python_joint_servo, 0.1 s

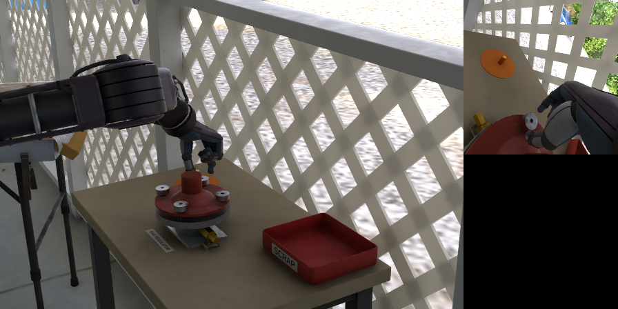R joints 109 52 -121 103 61 -55 60, 562 -231 98, 0 -11 -99, 100 3 0, 20, tips 13 16 104, 13 62 105, 6 37 62, -8 34 56, -18 32 50. Torso joints 625. Base. Camera -300 -1114 613, 68 64 -36, 67 -74 -3
arm.servo_j([1.907, 0.902, -2.108, 1.803, 1.068, -0.955, 1.055])
arm.gripper.move(0.020)
arm.move_thumb(0.013, 0.016, 0.104)
arm.move_index(0.013, 0.062, 0.105)
arm.move_middle(0.006, 0.037, 0.062)
arm.move_ring(-0.008, 0.034, 0.056)
arm.move_little(-0.018, 0.032, 0.050)
torso.move(0.625)
base.move(0.000, 0.000, 0.000)

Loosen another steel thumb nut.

arm.servo_j([1.891, 0.892, -2.138, 1.803, 1.028, -0.924, 1.090])
arm.move_ring(-0.008, 0.034, 0.055)
arm.move_little(-0.017, 0.032, 0.050)
